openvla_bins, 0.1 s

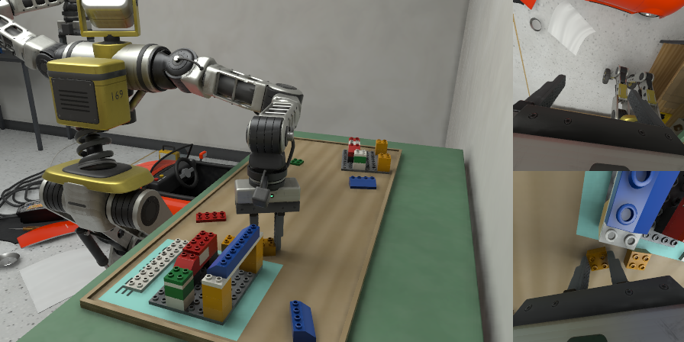R 18 133 812, 0 93 37, -99 3 -9, 30. L -633 -409 1564, 0 93 37, 92 14 -35, 110. Base. Camera 1272, 0 -93 -37

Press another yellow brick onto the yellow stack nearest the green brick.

128 128 128 128 128 128 0 128 128 128 128 128 128 255 128 128 128
